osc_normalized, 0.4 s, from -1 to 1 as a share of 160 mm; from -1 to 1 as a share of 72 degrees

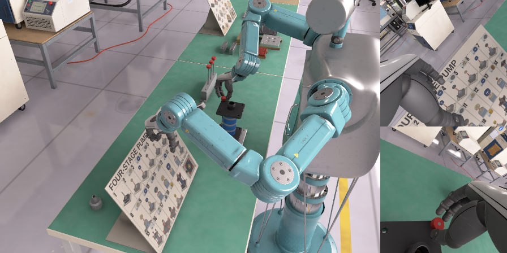R 421 -97 996, 0 0 -100, 78 -63 0, 25, tips 13 27 124, 24 68 125, 6 67 125. L 506 386 1108, -5 -13 -99, -94 34 0, 44, tips 15 -6 124, 15 -87 125, 6 -44 74. Base. Camera 191 1106 1783, 24 -75 -62, -95 -30 0

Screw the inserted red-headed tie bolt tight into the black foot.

[-0.001, -0.001, 0.018, 0.003, 0.003, 0.699, 0.40, 0.009, -0.014, 0.000, 0.000, 0.001, 0.003, 0.000, 0.000, 0.000, 0.000, 0.000, 0.000, 0.000, 0.000, 0.000, 0.08, 0.000, 0.000, 0.000, 0.000, 0.000, 0.000, 0.000, 0.000, 0.000, 0.000, 0.000, 0.000]
